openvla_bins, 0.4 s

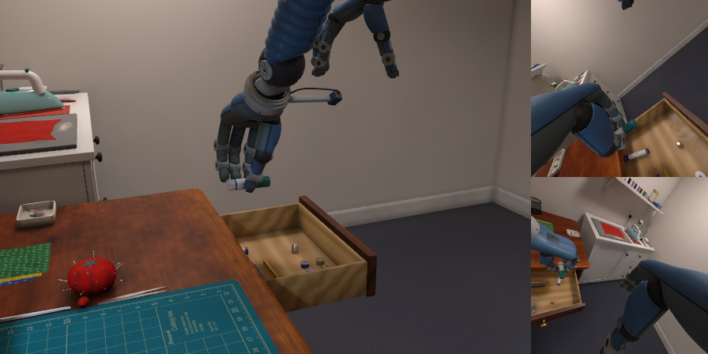R 215 -263 1268, 3 95 32, -90 -11 43, 154, tips 26 -17 196, 37 167 199, 7 168 200, -22 168 194. L -38 1 1154, -16 92 36, 33 39 -86, 18, tips 26 -54 197, 37 -98 199, 7 -98 199, -22 -94 194. Camera 551, -3 -95 -32

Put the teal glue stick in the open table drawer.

129 128 129 128 128 128 255 128 128 128 128 128 128 128 128 128 128 128 128 160 174 158 129 128 130 6 128 128 128 128 128 128 128 128 128 128 128 128
